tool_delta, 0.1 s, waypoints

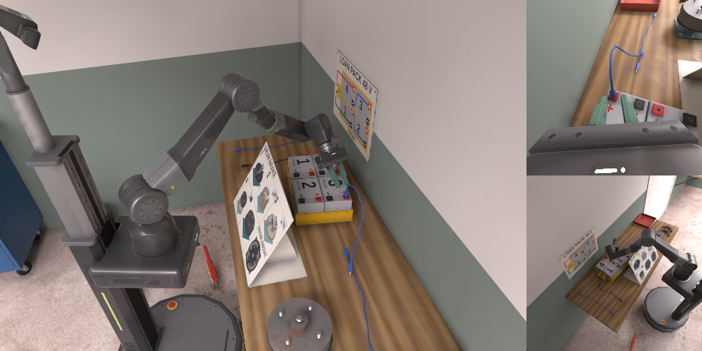R 228 866 1065, 31 70 -64, -90 0 -44, 25. Base. Camera 1013, -4 61 79, 100 6 0

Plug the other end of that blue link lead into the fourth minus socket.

R511531483496492502500 B500501500
